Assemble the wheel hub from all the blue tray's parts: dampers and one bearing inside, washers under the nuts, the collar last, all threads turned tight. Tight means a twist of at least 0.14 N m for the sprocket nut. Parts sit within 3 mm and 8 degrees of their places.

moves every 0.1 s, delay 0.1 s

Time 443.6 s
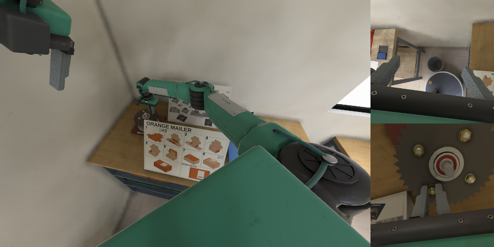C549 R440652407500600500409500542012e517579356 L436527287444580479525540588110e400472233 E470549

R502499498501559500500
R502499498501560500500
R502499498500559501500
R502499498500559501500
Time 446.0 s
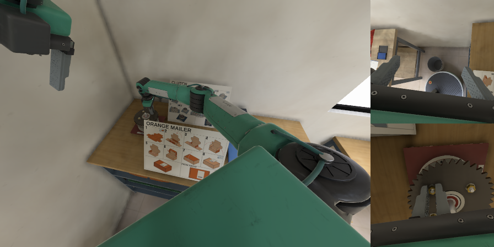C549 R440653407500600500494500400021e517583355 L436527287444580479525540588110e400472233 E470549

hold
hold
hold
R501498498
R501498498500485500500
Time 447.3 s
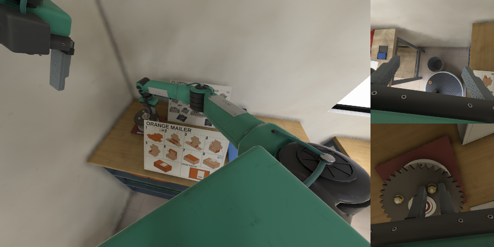C549 R440653407500600500599500483021e517581355 L436527287444580479525540588110e400472233 E470549

R501499498499441499500
R501499498500442499500
R500499498500441500500
R501499499500441500500
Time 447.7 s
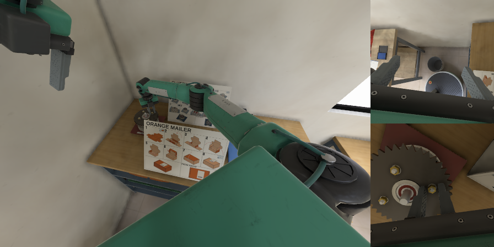C549 R440653407500600500576500564021e517580355 L436527287444580479525540588110e400472233 E470549

R501498499500441500500
R501498499499441500500
R500499499499441500500
R500499498500441500500
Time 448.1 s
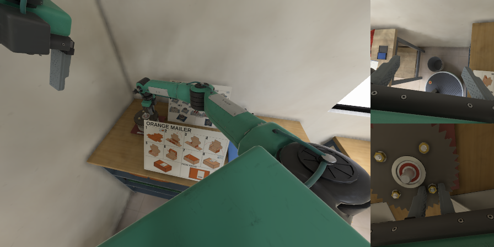C549 R440653407500600499499501600021e517580355 L436527287444580479525540588110e400472233 E470549

R501498498500441500500
R501498498500442499500
R501499499500441499500
R500499498500441500500
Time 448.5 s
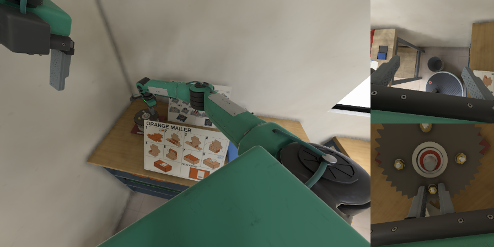C549 R440653407500600500423500564021e517579355 L436527287444580479525540588110e400472233 E470549

R501499498500441500500
R501499499500441500500
R501499499500441499500
R501499498500456499500
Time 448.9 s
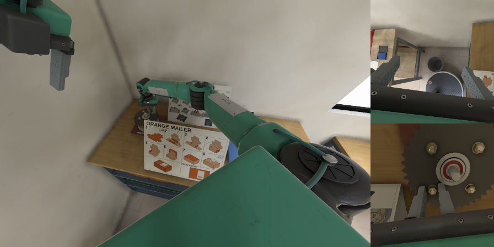C549 R440653407500600500400500493021e517579356 L436527287444580479525540588110e400472233 E470549

R501499498500479500500
hold
hold
R500498498500501500488
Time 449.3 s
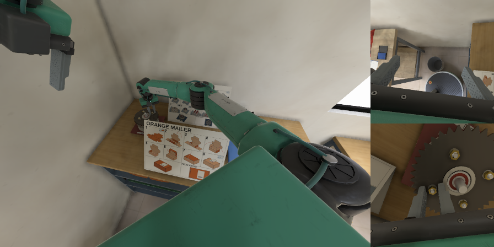C549 R440653407500600500411500454021e517578356 L436527287444580479525540588110e400472233 E470549

hold
hold
hold
hold
R501499499500515500496
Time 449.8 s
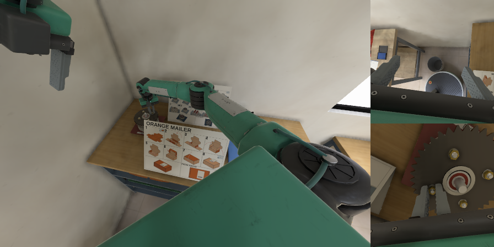C549 R440653407500600500411500455012e517578356 L436527287444580479525540588110e400472233 E470549

R501499499500538500500
R501499499500554500500
R501499499500558500500
R501499499501558500500
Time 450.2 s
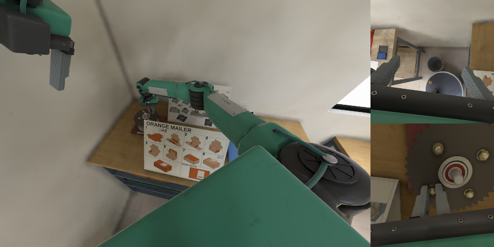C549 R440653407500600500400500501012e517579356 L436527287444580479525540588110e400472233 E470549

R501499499501559500500
R501499499501559501500
R502499499501559501500
R502499498501559500500
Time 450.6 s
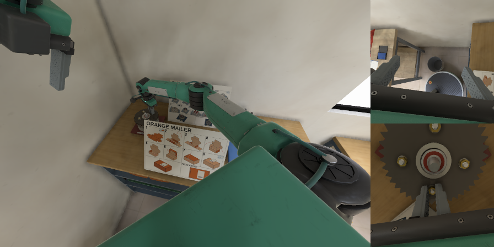C549 R440653407500600500445500583012e517579355 L436527287444580479525540588110e400472233 E470549

R502499498500559500500
R502499498500559500500
R502499498500559500500
R502499497500549500500
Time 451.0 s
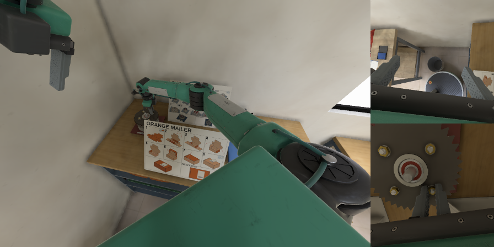C549 R440653407500600500518500598012e517579355 L436527287444580479525540588110e400472233 E470549

R502499497501533500500
R502499497500523500500
R502499497500520500500
R502499497500519500500
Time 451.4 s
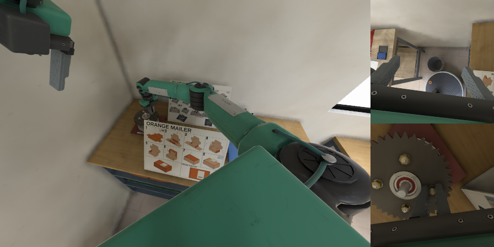C549 R440653407499600500567500574012e517580355 L436527287444580479525540588110e400472233 E470549

R502499497500519500500
R502499497500529500500
R501499497499545500500
R501499496499555500500
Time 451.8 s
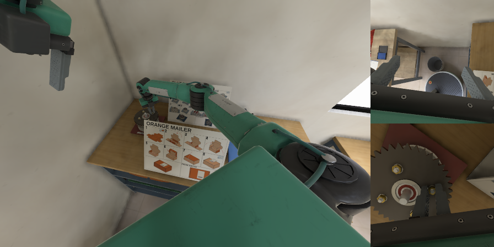C549 R440653407499600501592500539012e517580355 L436527287444580479525540588110e400472233 E470549

R501499496500558500500
R501499496500559500500
R501499496500560500500
R500499496500560501500
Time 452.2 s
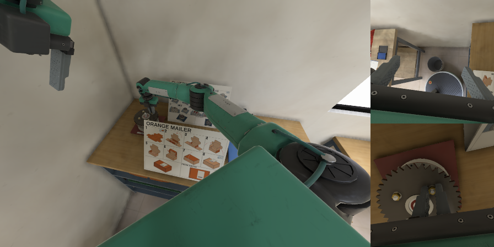C549 R440653407500600500594500466012e517580355 L436527287444580479525540588110e400472233 E470549

R500499497500559501500
R500499497500559501500e494507496
R500499497500558501500
R499499497500543501500
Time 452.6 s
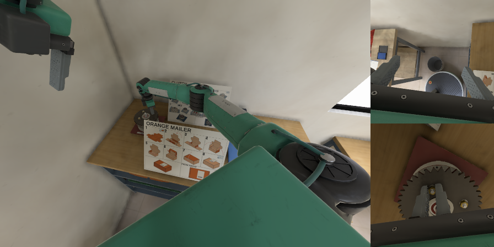C549 R440653407500600500534500406012e517582355 L436527287444580479525540588110e400472233 E470549

R499499497500520500500
R499499498500505500500
hold
R499499498500500500510
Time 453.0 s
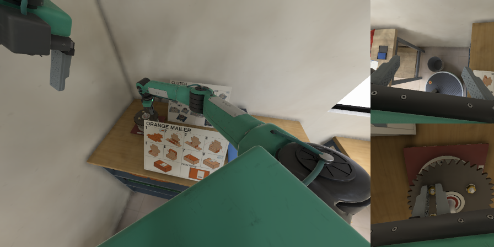C549 R440653407500600500494500400012e516583354 L436527287444580479525540588110e400472233 E470549

R499499498500500500509
hold
R501498498
R501498498500499501500
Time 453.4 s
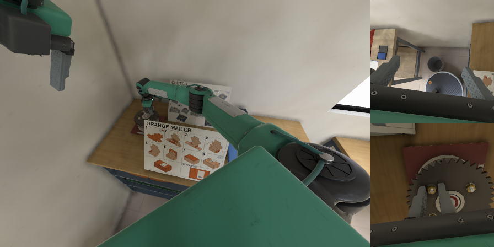C549 R440653407500600500494500400021e516583354 L436527287444580479525540588110e400472233 E470549

R501498498500484501500
R501499499500461500500
R501499499500446499500
R501499499500442499500
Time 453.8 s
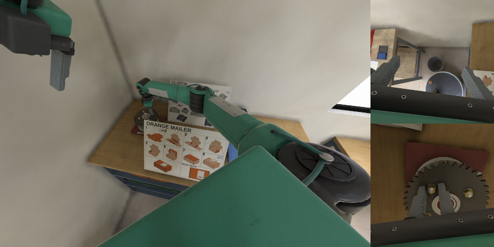C549 R440653407500600500521500402021e517583355 L436527287444580479525540588110e400472233 E470549

R501498498500441500500
R501498498500441500500
R501498499500441500500
R501499499500441500500
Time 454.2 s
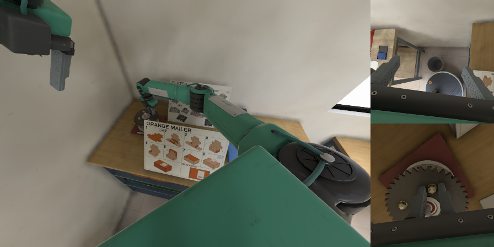C549 R440653407500600500588500452021e517582355 L436527287444580479525540588110e400472233 E470549

R501499499500441499500
R501499498500441499500
R500499498499441500500
R501499498499441500500
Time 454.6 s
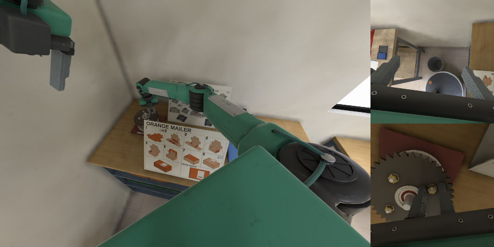C549 R440653407500600500588500547021e517581355 L436527287444580479525540588110e400472233 E470549

R501499499500441500500
R501499499500442500500
R500498499500442500500
R500498498500441500500
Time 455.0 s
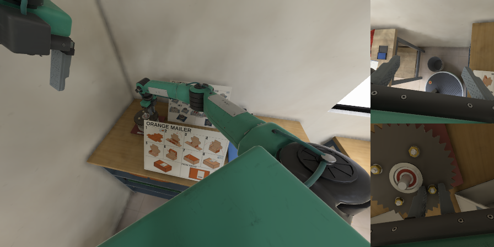C549 R440653407500600500521500598021e517580355 L436527287444580479525540588110e400472233 E470549

R501498498500440500500
R501499499500441499500
R501499499500441499500
R500499498499442500500
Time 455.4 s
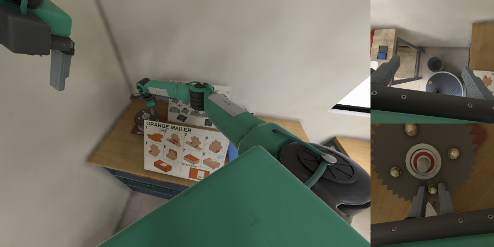C549 R440653407500600500438500579021e516579355 L436527287444580479525540588110e400472233 E470549

R501498498499442500500
R501498498500441500500
R501499499500441500500
R501499499500441499500
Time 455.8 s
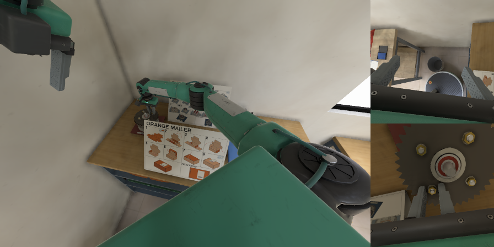C549 R440653407500600500401500515021e517579355 L436527287444580479525540588110e400472233 E470549

R501499498500456499500
R500499498500479500500
hold
hold
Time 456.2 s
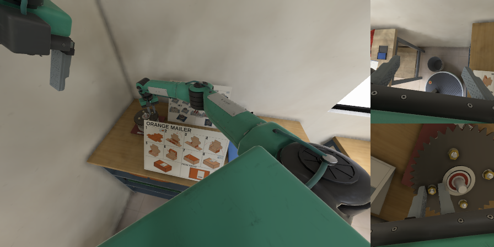C549 R440653407500600500411500454021e516579355 L436527287444580479525540588110e400472233 E470549

R501498498500500500488
hold
hold
hold
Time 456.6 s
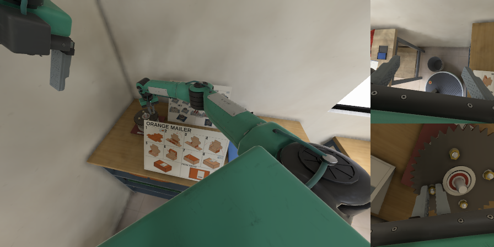C549 R440653407500600500411500454012e517579355 L436527287444580479525540588110e400472233 E470549

R501498498500501500496
R501498498500515500500
R501498498500538500500
R501499498501554500500
R501499498501558500500
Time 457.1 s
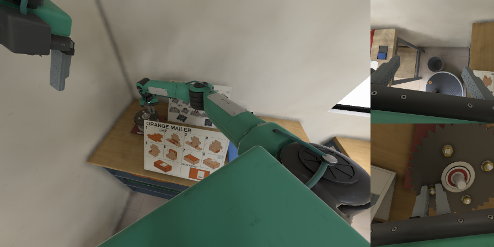C549 R440653407500600500401500489012e517579355 L436527287444580479525540588110e400472233 E470549

R501499498500559501500
R501499498500559501500
R501499498500559500500
R501499498501560500500
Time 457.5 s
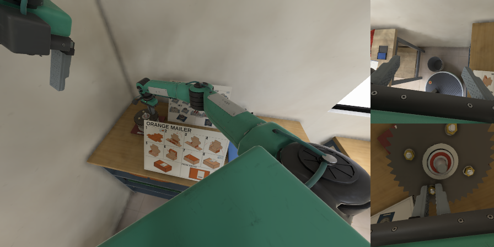C549 R440653407500600500428500569012e516579355 L436527287444580479525540588110e400472233 E470549

R501499498501559500500
R502499498500558500500
R502499498500559501500
R502499498500559501500
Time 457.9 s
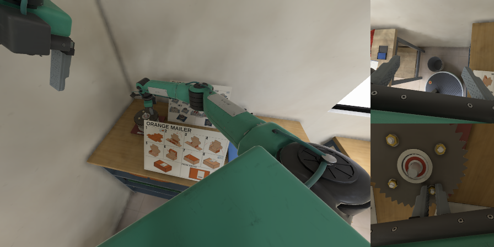C549 R440653407500600500507500600012e517580355 L436527287444580479525540588110e400472233 E470549

R502499498500559500500
R502499498500559500500
R502499497500559500500
R502499497500559500500
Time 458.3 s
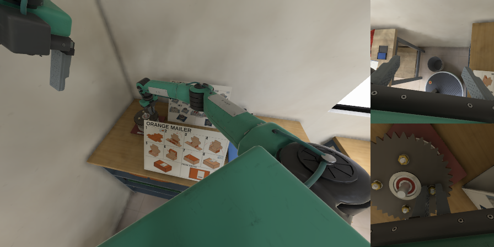C549 R440653407499600500581501559012e517580355 L436527287444580479525540588110e400472233 E470549

R501499497500550500500
R501499497500533500500
R501499497500523500500
R501499497500520500500
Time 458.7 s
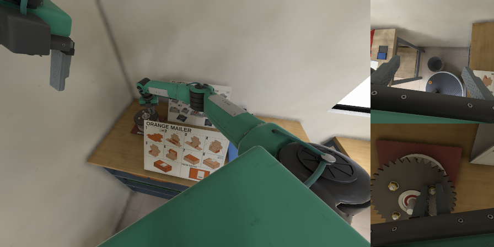C549 R440653407500600500600500504012e517580355 L436527287444580479525540588110e400472233 E470549

R501499497500519500500
R501499497500519500500
R501499497500530500500
R501499497500545500500
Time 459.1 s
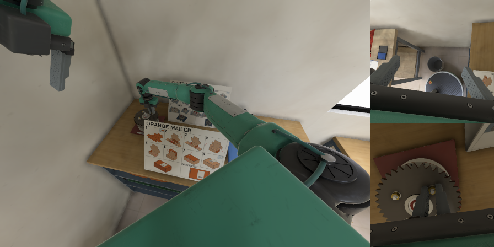C549 R440653407500600500597500474012e517581355 L436527287444580479525540588110e400472233 E470549

R501499497500555500500
R501499497500559500500
R501499497500559501500e496507497
R501499497500559501500
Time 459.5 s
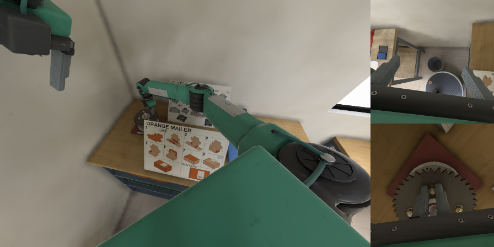C549 R440653407500600500553500415012e517581355 L436527287444580479525540588110e400472233 E470549

R501499497500544500500
R501499498500520500500
hold
hold
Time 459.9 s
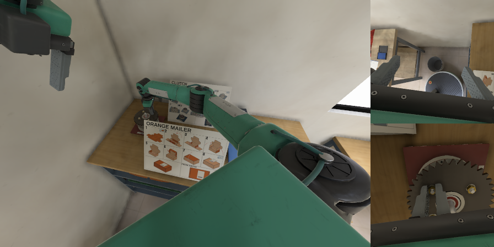C549 R440653407500600500494500400012e517583354 L436527287444580479525540588110e400472233 E470549

R501499498500500500510
R501499498500500500509
R501498498
hold
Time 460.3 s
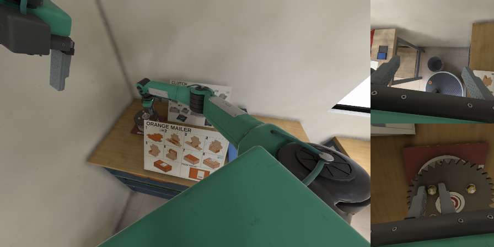C549 R440653407500600500494500400021e517583355 L436527287444580479525540588110e400472233 E470549

hold
R501499499500485500500
R500499499500461500500
R500499499500446500500
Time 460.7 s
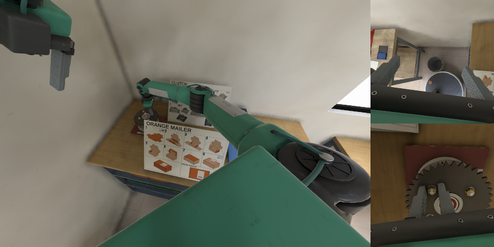C549 R440653407500600500510500401021e517583355 L436527287444580479525540588110e400472233 E470549

R501498498500442499500
R501498498500441499500
R501498498500441500500
R501499499499441500500
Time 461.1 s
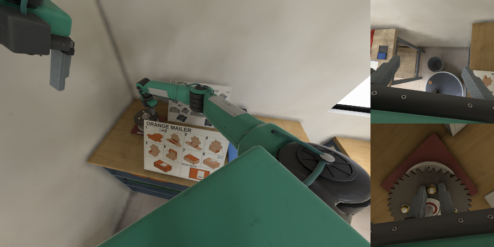C549 R440653407500600500588500452021e517582355 L436527287444580479525540588110e400472233 E470549

R501499499500441500500
R500499498500441500500
R501499498500441500500
R501499499500441500500
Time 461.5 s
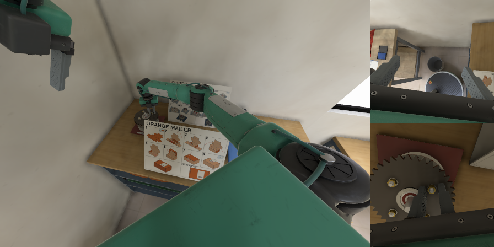C549 R440653407500600500596500526021e517581355 L436527287444580479525540588110e400472233 E470549

R501499499500441499500
R501499499500441499500
R500498498500441500500
R500498498499441500500
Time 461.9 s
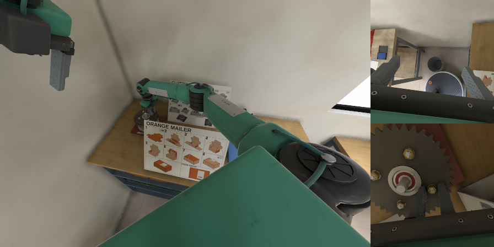C549 R440654407500600500542500591021e517580355 L436527287444580479525540588110e400472233 E470549

R501498498499441500500
R501499499500442500500
R501499499500441500500
R501498498500441500500
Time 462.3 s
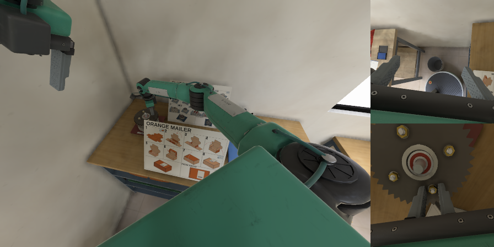C549 R440654407500600500448500585021e517580355 L436527287444580479525540588110e400472233 E470549

R501498498500441500500
R501499499500441499500
R500499499500441499500
R500499498500441500500
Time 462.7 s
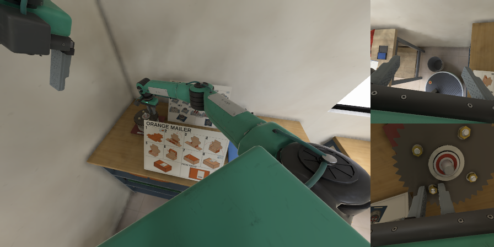C549 R440653407500600500403500526021e517579355 L436527287444580479525540588110e400472233 E470549

R501499498500441500500
R501499499500456499500
R501498499500480499500
hold
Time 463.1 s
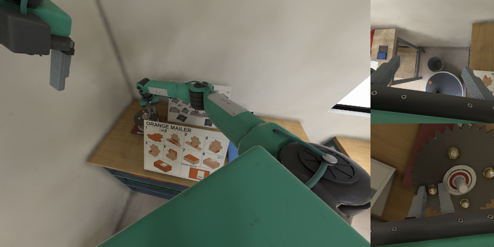C549 R440653407500600500410500456021e517579355 L436527287444580479525540588110e400472233 E470549

hold
R501499498500500500486
hold
hold
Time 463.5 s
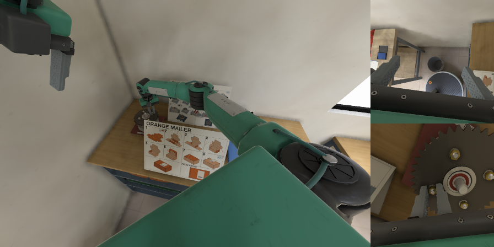C549 R440653407500600500411500455012e517579355 L436527287444580479525540588110e400472233 E470549

R501499499
R501499499500501500500
R501499499500515501500
R501499499500537501500
R501499499500551500500
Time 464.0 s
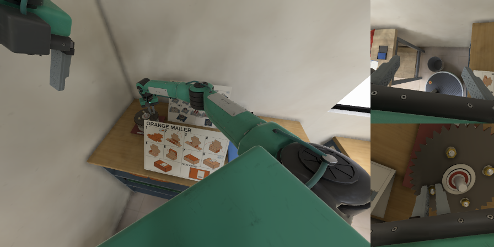C549 R440653407500600500405500469012e517579356 L436527287444580479525540588110e400472233 E470549

R501499499500556500500
R501499499501557500500
R501499499501556500500
R502499499501556500500
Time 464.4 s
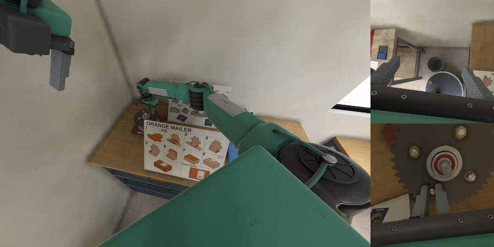C549 R440653407500600500413500549012e516579355 L436527287444580479525540588110e400472233 E470549

R502499499501557500500
R502499498501556500500
R502499498501556500500
R502499498500556501500
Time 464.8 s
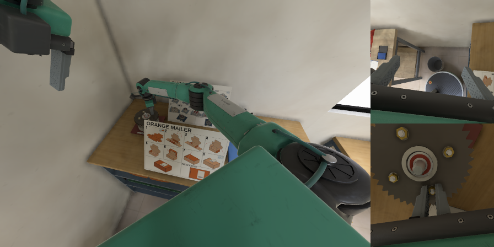C549 R440653407500600500478500597012e517579355 L436527287444580479525540588110e400472233 E470549

R502499498500556501500
R502499498500556500500
R502499497500556500500
R502499497500557500500
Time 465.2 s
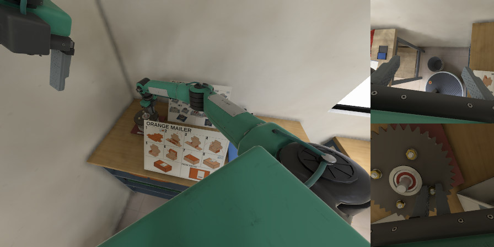C549 R440653407499600500565500576012e517580355 L436527287444580479525540588110e400472233 E470549

R502499497500556500500
R502499497500556500500
R502499497500557500500
R501499497500546500500
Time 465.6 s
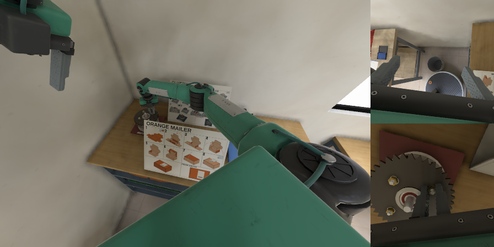C549 R440653407500600500599500513012e517580355 L436527287444580479525540588110e400472233 E470549

R501499497500530500500
R501499497500520500500
R501499497500517500500
R501499497500516500500
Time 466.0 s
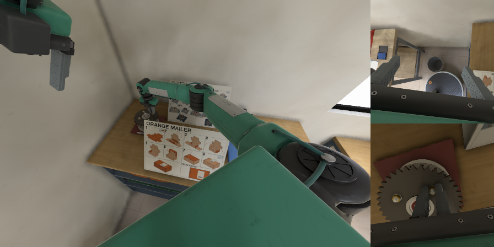C549 R440653407500600500595500469012e517581355 L436527287444580479525540588110e400472233 E470549

R501499497500516500500
R501499497500516500500
R501499497500516500500
R501499497500516500500
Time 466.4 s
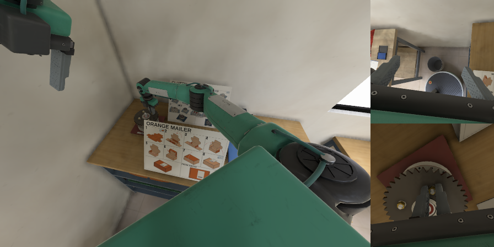C549 R440653407500600500585500447012e517581355 L436527287444580479525540588110e400472233 E470549

R501499497500516500500
R500499497500517500500
R500499497500517500500
R501499498500500500500
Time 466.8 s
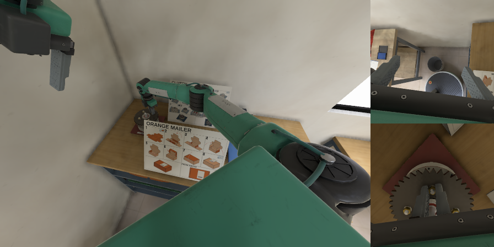C549 R440653407500600500567500426012e517581355 L436527287444580479525540588110e400472233 E470549

hold
hold
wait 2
R501499498500500500500
R501499498500506500500
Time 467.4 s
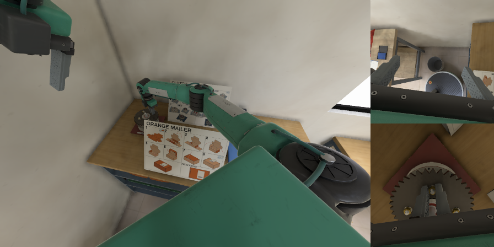C549 R441653407500600500571500430012e517581355 L436527287444580479525540588110e400472233 E470549

R501499498500512500500
R501499498500510500500
hold
hold
